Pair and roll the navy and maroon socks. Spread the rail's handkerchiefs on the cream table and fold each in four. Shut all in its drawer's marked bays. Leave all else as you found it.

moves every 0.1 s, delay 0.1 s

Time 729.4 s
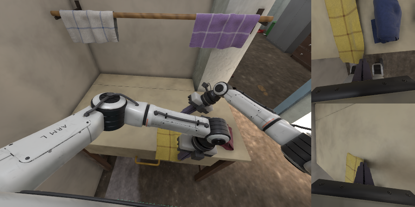C549 R536640348443582506581558491010e599574273 L529640291478597502597522489002e471561297 E506549

R502498500 L502498500
hold
hold
hold
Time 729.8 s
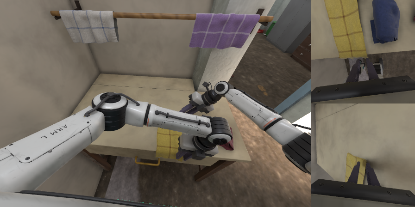C549 R537639348443582506581558491024e599574273 L530639291478597502597522489024e472561297 E506549

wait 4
R501497499 L502496499
R503493499500500500503 L503492499500499500503
R504491500 L504490499
R503491500500500500505 L504490499500500500505
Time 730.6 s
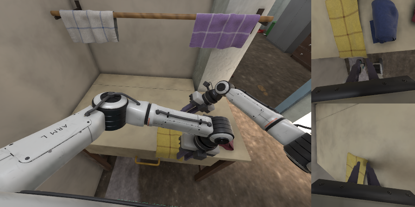C549 R537637348443582506581558491024e600574273 L531638291478597502597523489024e472560297 E506549

R504490499 L504490500
R504490499 L503490500500501500500
R504490499499503500500 L501491500501504500500
R503490498497506500505 L499491501502508499505
